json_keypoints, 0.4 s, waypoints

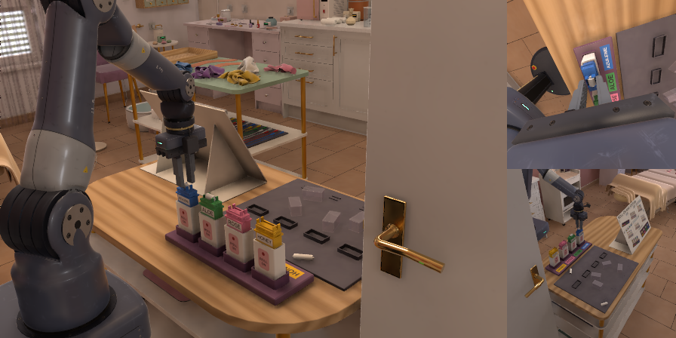R 460 138 170, 0 0 -100, 100 -9 0, 20. Base. Camera -258 -742 647, 68 63 -38, 66 -75 -5
{"arm": {"points": [460.3, 138.2, 289.7, 440.0, 140.0, 169.8, 479.9, 136.5, 169.7]}, "base": [0.0, 0.0, 0.000]}

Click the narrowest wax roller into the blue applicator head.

{"arm": {"points": [460.5, 138.9, 295.4, 440.9, 140.5, 175.5, 479.4, 137.2, 175.4]}, "base": [0.1, 0.1, 0.000]}
